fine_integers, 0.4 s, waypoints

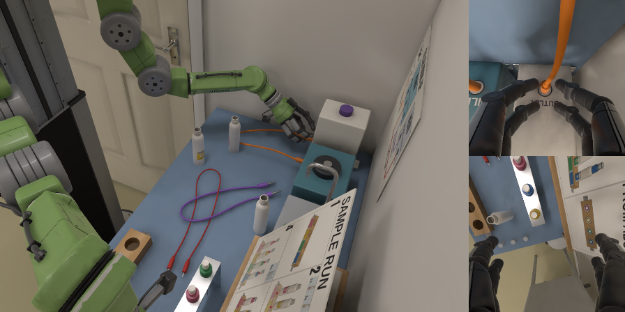R 539 -416 277, 5 3 -100, 97 -22 4, 126, tips 18 -74 147, 18 74 147, -18 74 147, -18 -74 147. L 581 418 68, 78 5 -62, -6 100 0, 20, tips 19 18 147, 18 -18 147, -18 -17 147, -18 18 147. Base. Camera 710 -512 867, -27 65 -71, 91 41 3
53868,-41628,27659,24460,19591,931,12610,1842,-7386,14666,1842,7369,14672,-1842,7369,14672,-1842,-7369,14672,58087,41811,6816,-698,22389,369,2040,1874,1804,14664,1842,-1836,14690,-1842,-1748,14678,-1842,1795,14667,0,0,0

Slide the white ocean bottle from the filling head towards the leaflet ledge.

53931,-41647,27610,24454,19587,941,12610,1842,-7381,14669,1842,7362,14675,-1842,7362,14675,-1842,-7362,14675,56267,40980,9816,-735,22449,385,4714,1873,3400,14656,1842,-3398,14679,-1842,-3443,14680,-1842,3364,14664,36,0,-12
